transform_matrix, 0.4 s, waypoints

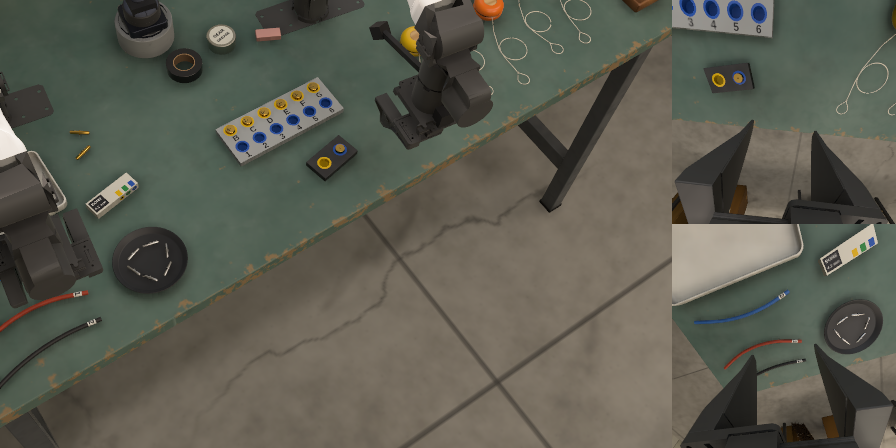R 398 -296 114, -6 2 -100, 0 100 2, 75. L 397 296 106, -2 -4 -100, -3 100 -4, 75. Camera 1066 -269 1281, -40 28 -88, 46 89 7
right matrix: -0.998 -0.002 -0.062 0.398 -0.003 1.000 0.022 -0.296 0.062 0.022 -0.998 0.114; gripper: 0.075
left matrix: -0.999 -0.025 -0.019 0.397 -0.024 0.999 -0.042 0.296 0.020 -0.042 -0.999 0.106; gripper: 0.075

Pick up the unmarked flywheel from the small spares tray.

right matrix: -0.998 -0.025 -0.051 0.397 -0.027 0.999 0.029 -0.285 0.050 0.030 -0.998 0.113; gripper: 0.032
left matrix: -1.000 -0.025 -0.009 0.400 -0.024 0.999 -0.042 0.296 0.010 -0.042 -0.999 0.107; gripper: 0.032
